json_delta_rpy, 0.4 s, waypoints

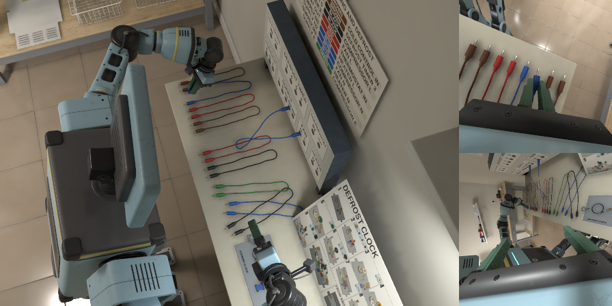R 406 -232 387, 2 84 -55, 23 -54 -81, 110. L 383 485 47, -47 -8 -88, -17 98 0, 11. Base. Camera 257 -527 1623, 10 41 -91, 96 -29 -2

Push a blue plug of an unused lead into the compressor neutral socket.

{"right": {"position": {"x": 0.2, "y": 0.1, "z": 0.3}, "rotation": {"roll": 0.0, "pitch": -0.1, "yaw": 0.0}}, "left": {"position": {"x": 54.5, "y": -5.0, "z": 21.5}, "rotation": {"roll": -0.2, "pitch": 0.4, "yaw": 35.1}, "grip": 0.00}, "base": {"forward": 0.3, "left": 0.0, "turn_left": 0.0}}
